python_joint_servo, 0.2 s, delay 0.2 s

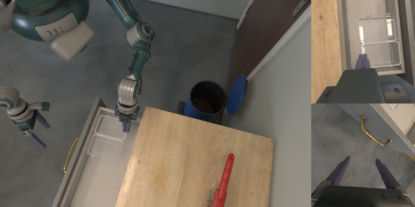R joints 79 69 -106 129 -131 68 0, 318 -254 823, 34 -6 -94, 88 -32 34, 80. L joints 56 15 -56 71 54 -77 -1, 453 36 823, 24 -29 -93, -71 -71 4, 1. Torso joints 519. Camera 683 42 1643, -31 17 -94, 49 87 0
right.servo_j([1.381, 1.208, -1.847, 2.247, -2.282, 1.189, -0.004])
right.gripper.move(0.080)
left.servo_j([0.977, 0.259, -0.985, 1.241, 0.940, -1.336, -0.023])
left.gripper.move(0.001)
torso.move(0.519)

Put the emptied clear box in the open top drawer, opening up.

left.servo_j([0.898, 0.213, -1.010, 1.090, 0.898, -1.179, -0.104])
left.gripper.move(0.000)
